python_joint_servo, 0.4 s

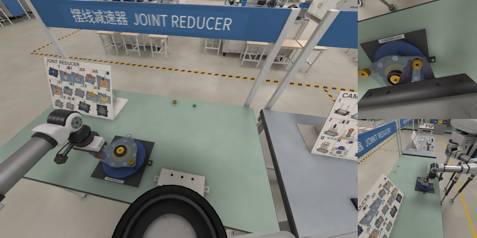R joints -101 95 93 120 87 85 0, 557 277 883, 0 0 -100, 32 95 0, 24. Torso joints 624. Base. Head -9 49. Camera 248 -12 1413, 65 -10 -75, -15 -99 0
arm.servo_j([-1.767, 1.660, 1.619, 2.096, 1.516, 1.480, 0.002])
arm.gripper.move(0.024)
torso.move(0.624)
base.move(0.000, 0.000, 0.000)
head.move(-0.149, 0.849)

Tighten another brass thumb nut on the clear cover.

arm.servo_j([-1.770, 1.644, 1.612, 2.094, 1.522, 1.498, 0.862])
arm.gripper.move(0.000)
